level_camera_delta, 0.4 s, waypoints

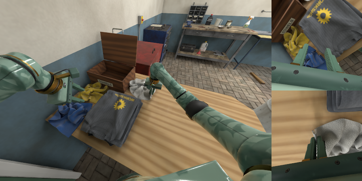R 120 493 469, -1 100 5, -96 -2 28, 4. L -248 305 275, 16 88 44, 19 41 -89, 44. Base. Head -12 45. Camera 1385, 0 71 71, 100 0 0

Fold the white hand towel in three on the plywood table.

R547430487509474494498 L500500500 B500500500
